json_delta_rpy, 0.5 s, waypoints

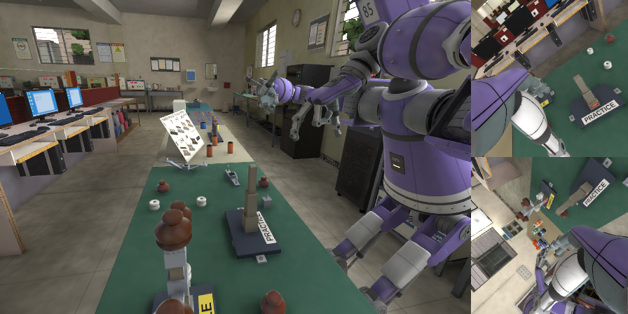R 443 -153 428, 0 89 46, 30 44 -85, 96, tips 15 -12 123, 24 105 124, 6 106 125, -10 40 66. L 412 83 336, 0 0 -100, -100 0 0, 96, tips 15 12 123, 24 -105 124, 6 -106 125, -10 -40 66. Base. Camera 715 543 456, -20 -92 -34, -98 21 2

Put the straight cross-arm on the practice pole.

{"right": {"position": {"x": 145.7, "y": -99.6, "z": -83.6}, "rotation": {"roll": 46.6, "pitch": 65.7, "yaw": -3.0}, "thumb": {"thumb_x": -0.1, "thumb_y": 0.3, "thumb_z": 0.1}, "index": {"index_x": -0.4, "index_y": 0.2, "index_z": -0.1}, "middle": {"middle_x": -0.5, "middle_y": 0.0, "middle_z": 0.0}, "ring": {"ring_x": 0.2, "ring_y": -0.4, "ring_z": 0.1}}, "left": {"position": {"x": 0.1, "y": 0.0, "z": -0.3}, "thumb": {"thumb_x": 0.0, "thumb_y": -0.3, "thumb_z": 0.1}, "index": {"index_x": -0.4, "index_y": -0.2, "index_z": -0.1}, "middle": {"middle_x": -0.4, "middle_y": 0.0, "middle_z": 0.0}, "ring": {"ring_x": -0.1, "ring_y": 0.4, "ring_z": 0.1}}, "base": {"forward": -0.3, "left": 0.0, "turn_left": 0.0}}
